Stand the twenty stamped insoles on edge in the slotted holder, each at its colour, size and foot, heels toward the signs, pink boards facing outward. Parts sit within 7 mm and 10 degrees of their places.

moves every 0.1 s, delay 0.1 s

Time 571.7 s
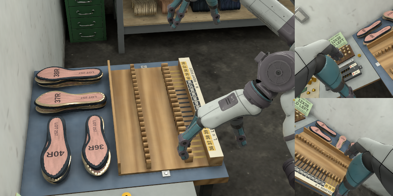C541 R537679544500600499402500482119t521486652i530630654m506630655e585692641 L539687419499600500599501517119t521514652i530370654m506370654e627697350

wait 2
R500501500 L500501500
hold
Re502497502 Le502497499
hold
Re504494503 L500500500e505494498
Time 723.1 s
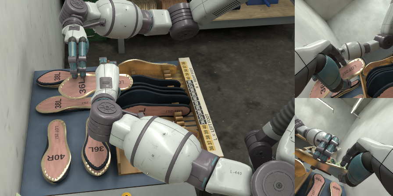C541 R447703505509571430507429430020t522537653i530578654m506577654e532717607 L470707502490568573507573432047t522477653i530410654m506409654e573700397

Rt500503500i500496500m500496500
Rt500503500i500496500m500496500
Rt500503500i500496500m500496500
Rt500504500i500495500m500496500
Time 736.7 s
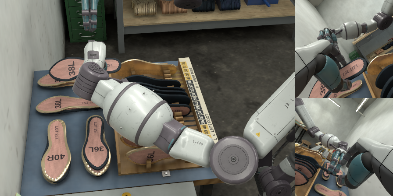C541 R450693557507579438510438422036t521530653i530586654m506586654e538705642 L459712531490578562508563423050t522479653i530409655m505408655e556705417

R485497450493501500500e485506469 L519489477510501500500
R486496453494501500500 L507496491
R491498470496501501500
R496500490498501501500
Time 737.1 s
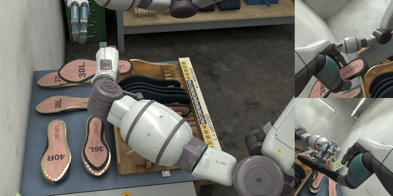C541 R444691536507572431510431428036t521530653i530586654m506586654e532707629 L468707522489568572506573432050t522479653i530409655m505408655e567710411

L501500501
hold
hold
hold
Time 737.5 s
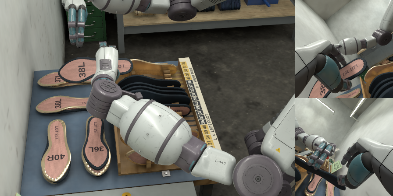C541 R443691534506571430509430430036t521530653i530586654m506586654e532708627 L468707522490568572506573432050t522479653i530409655m505408655e567710411

L499501499
hold
R500500501
hold
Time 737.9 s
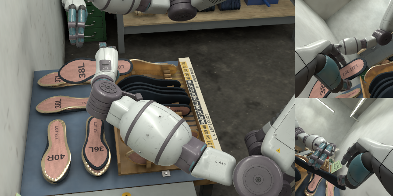C541 R443691534506571430509430429036t521530653i530586654m506586654e532708627 L468707522490568572506573432050t522479653i530409655m505408655e567710411

hold
L500501500
R500507496499501499500t500503500i500497500m500497500
R500517490499501497500t500505500i500496500m500496500
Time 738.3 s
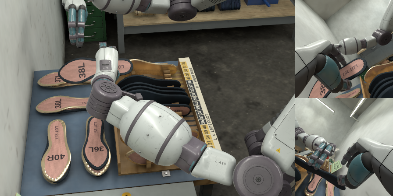C541 R443691534505571430509430430036t521530653i530586654m506586654e532708627 L468707522490568572506573432050t522479653i530409655m505408655e567711411

R501524486499501496500i500496500m500496500
R501520486499501497500t500504500i500496500m500496500
R501516488499501498500t500503500i500496500m500496500
R501511490t500503500i500496500m500496500
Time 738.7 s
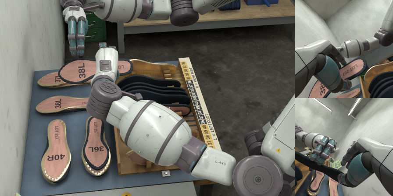C541 R444700528508570429505428430025t522535653i529581654m506581654e534712624 L468707522490568572506573432050t522479653i530409655m505408655e567711411

R501508493t500503500i500496500m500496500
Rt500503500i500496500m500496500
Rt500504500i500495500m500496500
Ri500495500m500496500
